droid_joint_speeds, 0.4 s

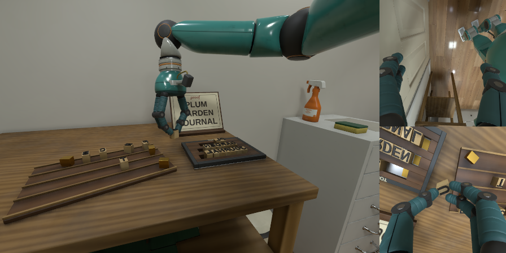R joints 73 73 -47 90 93 -98 -53, 496 -339 77, -13 8 -99, 7 99 7, 13, tips 0 -15 145, 12 18 147, -12 12 145. L joints -42 95 105 140 -47 108 -64, 194 339 275, 1 0 -100, -50 -87 -1, 126, tips 0 75 145, 12 -74 147, -12 -74 147. Torso joints 437. Base. Head -46 16. Camera 169 -67 201, 67 -69 -27, -72 -70 0

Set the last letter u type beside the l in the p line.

[-0.38, 0.42, 0.13, -0.04, 0.17, 0.11, -1.99, 1.00, 0.000, 0.000, 0.000, 0.000, 0.000, 0.000, 0.000, 0.000, 0.000, 0.00, 0.00, -0.01, 0.00, -0.01, 0.00, -0.01, 0.00, 0.000, 0.000, 0.000, 0.000, 0.000, 0.000, 0.000, 0.000, 0.000, 0.001, 0.000, 0.000, 0.000, 0.00, 0.00]
